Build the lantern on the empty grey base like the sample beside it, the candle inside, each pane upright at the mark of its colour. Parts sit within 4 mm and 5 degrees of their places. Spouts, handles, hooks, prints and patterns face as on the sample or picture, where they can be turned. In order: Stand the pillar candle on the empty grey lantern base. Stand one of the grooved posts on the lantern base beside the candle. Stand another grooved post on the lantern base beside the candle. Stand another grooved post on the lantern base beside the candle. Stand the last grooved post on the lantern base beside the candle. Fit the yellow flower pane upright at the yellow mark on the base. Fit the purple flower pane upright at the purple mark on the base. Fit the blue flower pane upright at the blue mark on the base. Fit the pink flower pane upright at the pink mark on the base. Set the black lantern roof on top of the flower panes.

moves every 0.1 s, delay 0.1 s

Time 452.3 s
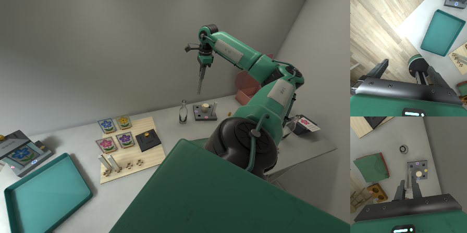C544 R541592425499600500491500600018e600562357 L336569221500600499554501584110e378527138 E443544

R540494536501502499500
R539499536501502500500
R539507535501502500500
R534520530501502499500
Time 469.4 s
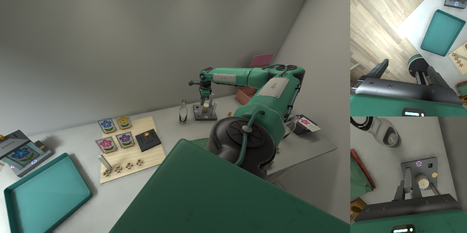C544 R548645428500600500498500600018e601561356 L336569221500600499554501584110e378527138 E443544

R500505498
R500507498
R501509498
R501508498
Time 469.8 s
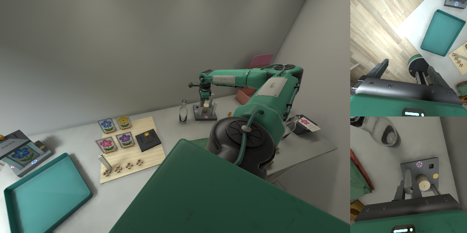C544 R548648428500600501498499600018e600561356 L336569221500600499554501584110e378527138 E443544

R500506498
R500503498
hold
hold
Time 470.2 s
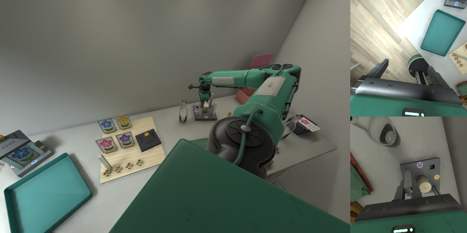C544 R548651428500600501498499600018e599561357 L336569221500600499554501584110e378527139 E443544

R501501499499500500518
hold
hold
R500498499
R500496498
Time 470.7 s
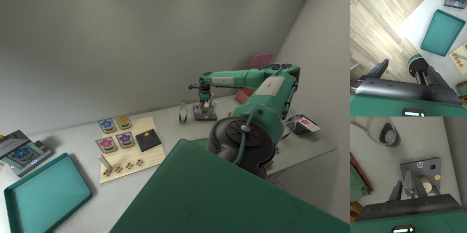C544 R548652428500600500498500600036e599561358 L336569221500600499554501584110e378527138 E443544

R500490498
R500482499
R500471499
R499461498e507503492
